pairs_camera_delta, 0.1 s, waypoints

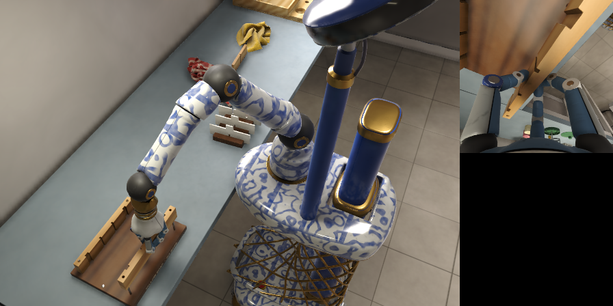R -227 263 1245, -3 71 70, 90 33 -30, 12, tips 0 -22 146, 6 8 142, -6 8 142. Base. Camera 1232, -1 -65 -76

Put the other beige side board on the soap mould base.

position x=+0 y=+5 z=+6 grip=-2 thumb thumb_x=+0 thumb_y=+33 thumb_z=-21 index index_x=-4 index_y=-23 index_z=-10 middle middle_x=+5 middle_y=-22 middle_z=-9 | base forward=+0 left=+0 turn_left=+0.0
